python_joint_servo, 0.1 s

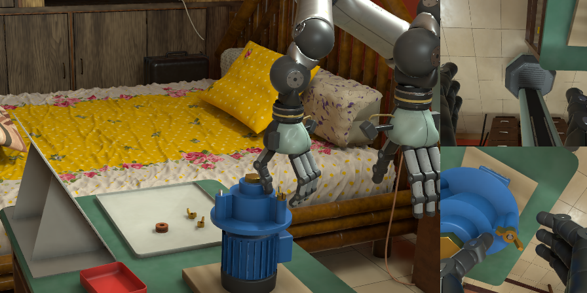R joints 123 10 -116 91 -70 32 45, 542 -37 254, 0 -1 -100, -55 84 -1, 52, tips 0 -34 144, 23 36 147, 0 35 146, -23 35 146. L joints 147 38 -125 118 -74 39 -108, 448 215 338, 0 0 -100, 0 -100 0, 126, tips 0 76 145, 23 -74 147, 0 -74 147, -23 -74 147. Torso joints 688. Base. Camera 1163 1164 781, -36 -88 -31, -93 37 2
right.servo_j([2.144, 0.182, -2.031, 1.582, -1.225, 0.556, 0.784])
right.gripper.move(0.052)
right.move_thumb(0.000, -0.034, 0.144)
right.move_index(0.023, 0.036, 0.147)
right.move_middle(0.000, 0.035, 0.146)
right.move_ring(-0.023, 0.035, 0.146)
left.servo_j([2.557, 0.666, -2.181, 2.058, -1.293, 0.680, -1.889])
left.gripper.move(0.126)
left.move_thumb(0.000, 0.076, 0.145)
left.move_index(0.023, -0.074, 0.147)
left.move_middle(0.000, -0.074, 0.147)
left.move_ring(-0.023, -0.074, 0.147)
torso.move(0.688)
base.move(0.000, 0.000, 0.000)

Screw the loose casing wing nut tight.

right.servo_j([2.147, 0.189, -2.035, 1.580, -1.229, 0.557, 0.776])
right.gripper.move(0.065)
right.move_thumb(0.000, -0.047, 0.144)
right.move_index(0.023, 0.036, 0.146)
right.move_middle(0.000, 0.035, 0.147)
right.move_ring(-0.023, 0.036, 0.146)
left.servo_j([2.555, 0.663, -2.180, 2.056, -1.292, 0.680, -1.889])
